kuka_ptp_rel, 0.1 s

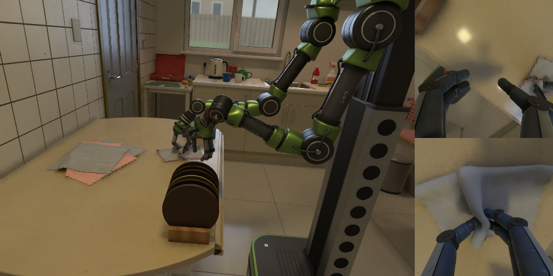R joints -6 21 71 11 -53 162, 659 -146 809, 0 0 -100, -94 -34 0, 0, tips 0 -10 146, 12 7 147, -12 8 147. L joints -7 5 107 30 -74 141, 550 93 907, 9 -10 -99, 66 -74 14, 50, tips 0 34 145, 12 -33 146, -12 -33 147. Torso joints 656. Base. Camera 487 1030 1342, 4 -93 -36, -100 -6 6

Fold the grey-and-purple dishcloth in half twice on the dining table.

R: PTP_REL {A1 0.31, A2 -0.14, A3 2.13, A4 -0.39, A5 -1.71, A6 0.69}
R: GRIP(0.0)
L: GRIP(49.8)
